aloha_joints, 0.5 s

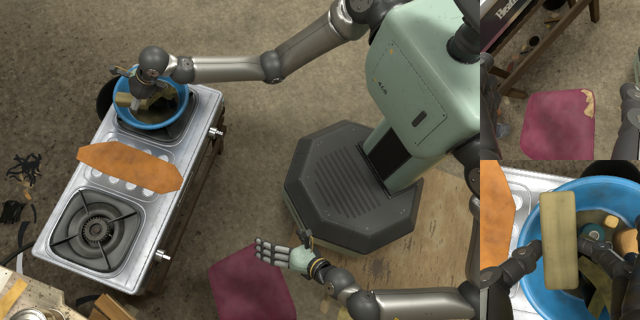R joints 30 15 4 86 17 -94 95, 680 -444 640, 37 -22 -90, -52 -86 0, 30, tips 0 -25 145, 23 81 144, 0 23 146, -23 80 145. L joints 4 42 -16 111 -64 -10 95, 454 120 559, 24 -72 -65, -93 3 -38, 126, tips 0 76 145, 23 -74 147, 0 -74 147, -23 -74 147. Torso joints 473. Camera 665 235 1703, -17 -32 -93, -91 42 2
[0.071, 0.739, -0.282, 1.946, -1.118, -0.167, 1.649, 1.00, 0.000, 0.076, 0.145, 0.023, -0.074, 0.147, 0.000, -0.074, 0.147, -0.023, -0.074, 0.147, 0.525, 0.259, 0.072, 1.505, 0.304, -1.639, 1.661, 0.24, 0.000, -0.025, 0.145, 0.023, 0.081, 0.144, 0.000, 0.023, 0.146, -0.023, 0.080, 0.145, 0.473]

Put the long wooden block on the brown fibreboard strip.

[0.071, 0.739, -0.282, 1.946, -1.118, -0.167, 1.649, 1.00, 0.000, 0.076, 0.145, 0.023, -0.074, 0.147, 0.000, -0.074, 0.147, -0.023, -0.074, 0.147, 0.529, 0.260, 0.071, 1.506, 0.304, -1.642, 1.660, 0.12, 0.000, -0.009, 0.140, 0.023, 0.078, 0.145, 0.000, -0.001, 0.137, -0.023, 0.078, 0.145, 0.473]
